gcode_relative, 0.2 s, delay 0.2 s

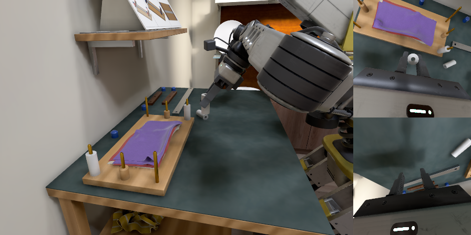R 370 -218 106, 35 -9 -93, 23 97 -1, 42. L 400 148 139, 57 3 -82, 7 -100 0, 22. Base. Camera 335 738 342, 23 -89 -39, -97 -23 -3

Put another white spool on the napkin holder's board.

T1 G91 G1 X6.3 Y24.1 Z-2.5 A-0.5 B-0.8 C-5.1 S41.8
T2 G91 G1 X7.6 Y33.5 Z3.4 A-0.1 B0.0 C-0.5 S0.3
